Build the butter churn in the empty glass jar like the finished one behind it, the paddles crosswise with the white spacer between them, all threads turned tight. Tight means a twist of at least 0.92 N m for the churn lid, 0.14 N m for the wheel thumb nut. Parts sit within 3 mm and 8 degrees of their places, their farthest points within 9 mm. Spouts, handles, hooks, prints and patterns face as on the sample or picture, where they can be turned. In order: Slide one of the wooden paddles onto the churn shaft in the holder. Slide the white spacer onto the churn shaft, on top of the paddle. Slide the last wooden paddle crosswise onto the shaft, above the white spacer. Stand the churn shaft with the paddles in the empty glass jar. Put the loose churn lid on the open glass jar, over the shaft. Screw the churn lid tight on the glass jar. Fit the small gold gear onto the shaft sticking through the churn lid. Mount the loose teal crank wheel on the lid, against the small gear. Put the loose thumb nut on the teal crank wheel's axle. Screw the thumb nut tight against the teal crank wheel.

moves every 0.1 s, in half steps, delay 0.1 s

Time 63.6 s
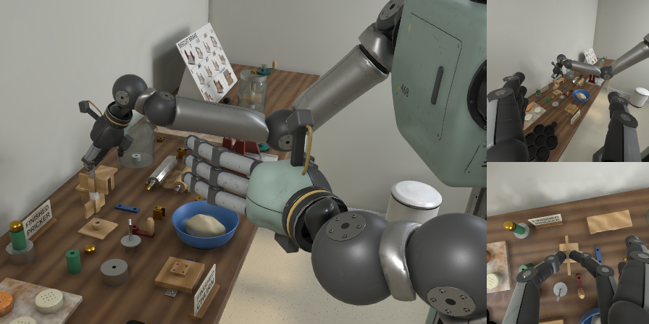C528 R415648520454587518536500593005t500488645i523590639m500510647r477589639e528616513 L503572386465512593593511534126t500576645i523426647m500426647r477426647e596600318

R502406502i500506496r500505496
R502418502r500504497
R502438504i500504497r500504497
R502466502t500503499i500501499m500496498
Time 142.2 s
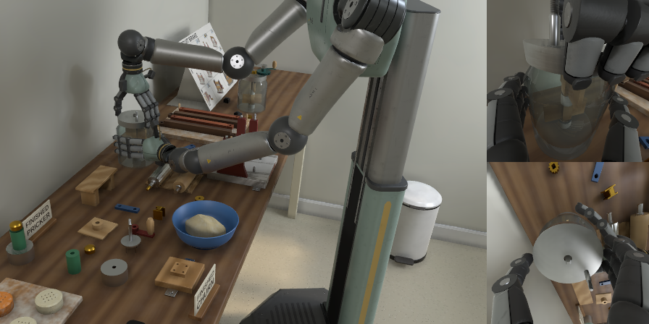C528 R422658616500600500589500454110t500435645i523563647m500562647r477562646e502612623 L425677615433509574574500567126t500573645i523429647m500429647r477429647e534630535

Rt500498500i500495500m500496500r500494500 Lt500496500i500505500m500505500r500505500
Rm500495500r500494500
Ri500495500m500501500r500494500 Lt500497500i500504500m500499500r500499500
Ri500495500m500501500r500494500 Lt500498501i500501501m500502501r500502501
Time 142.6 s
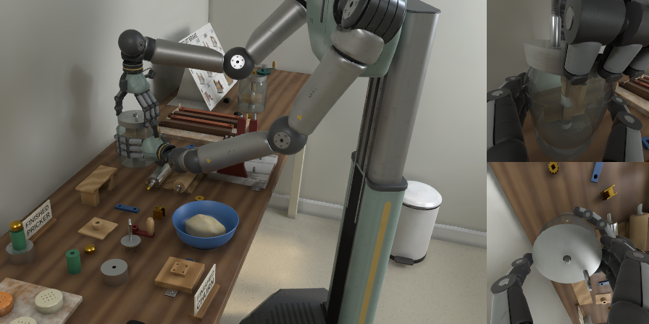C528 R422658616500600500589500454106t500435645i523557647m500559647r477556646e502612622 L424677615433509574574500567117t500568645i523434647m500434647r477434647e534630535

Ri500495500r500494500 Lt500488503i500506502m500507502r500507502
R504498500500506500500i500495500r500499500e501504510 Lt500479504i500512503m500513503r500513503
R502498500500530500500t500507500i500498500m500498500r500497500e507512515 Lt500476503i500515502m500514502r500514502
R502500500500558502500t500517502i500494501m500493501r500492501 Lt500476503m500514502r500514502
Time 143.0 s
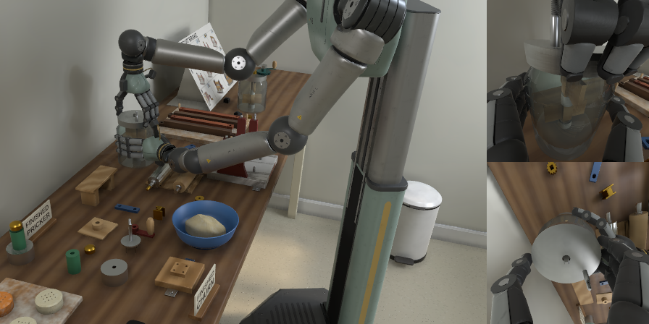C528 R422658616500600500586500450108t500434645i523553647m500560647r477554646e503613623 L424677615433509574574500567114t500566646i523435647m500434647r477434647e534630535

R502502500500578502500t500526501i500490501m500488501r500487501
R504502498500590502500t500526501i500488501m500487502r500485501
R504502498500592502500t500526500i500485500m500486501r500483500
R504502498500596500500t500526500 L504498500500498500500
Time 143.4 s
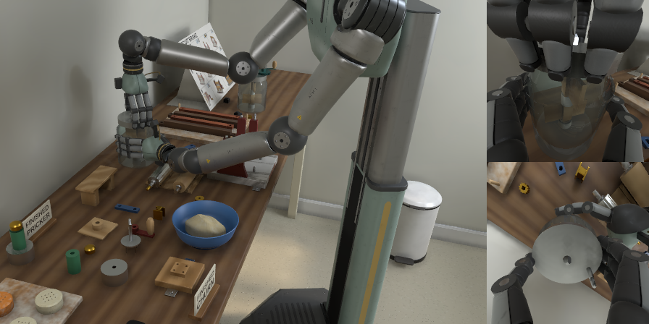C528 R422658616500600500542500409100t500440646i523552647m500557647r477552646e505616625 L424677615433509574574500567113t500566646i523436647m500435647r477435647e534630535

R504502498500594500500
R504502498502594502500
R504502498502596502500
R506502499500594500500
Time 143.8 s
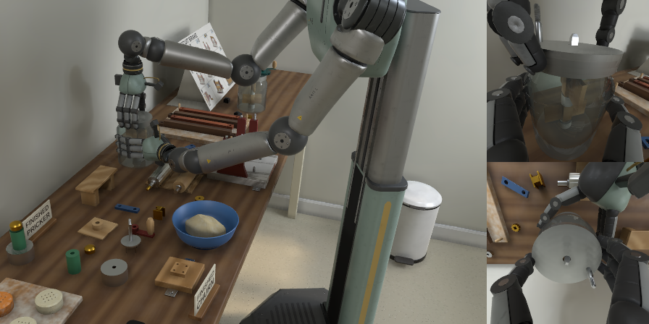C528 R422658616500600500472500404099t500439645i523551647m500556647r477552646e508619628 L425677615433509574574500567113t500566646i523435647m500435647r477435647e534630535

R506502499500594500500
R504502498502594500500
R504502498502596500500
R506502499500594500500
